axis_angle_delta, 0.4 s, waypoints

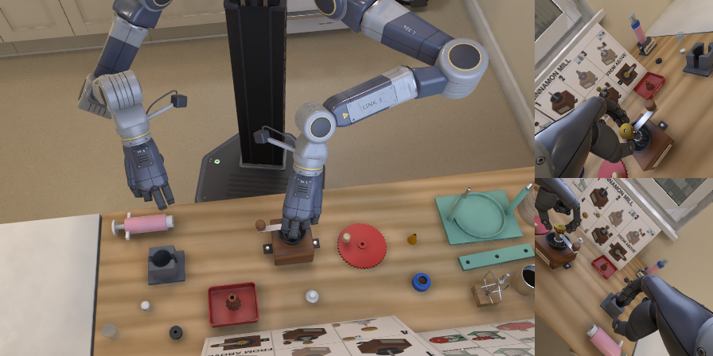R 485 -140 996, 0 0 -100, 91 41 0, 33, tips 15 23 124, 24 70 125, 7 70 125, -10 40 66, -21 39 60. L 502 141 943, -1 0 -100, -99 13 1, 32, tips 15 -24 125, 24 -70 125, 7 -70 125, -10 -41 66, -21 -39 59. Base. Camera 995 147 1929, -51 -6 -85, -9 100 -2

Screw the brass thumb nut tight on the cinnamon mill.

right position: 0.0 0.0 0.0; gripper: 3.3; thumb: 0.0 0.0 0.0; index: 0.0 0.1 0.0; ring: 0.0 0.0 0.0; little: 0.0 0.0 0.0
left position: 0.1 -0.1 0.1; rotation: 0.01 0.00 1.00 47.8; thumb: 0.0 0.0 0.0; index: 0.0 0.1 0.0; middle: 0.0 0.0 0.0; ring: 0.0 0.0 0.0; little: 0.1 0.0 0.0
base: 0.0 0.0 0.0
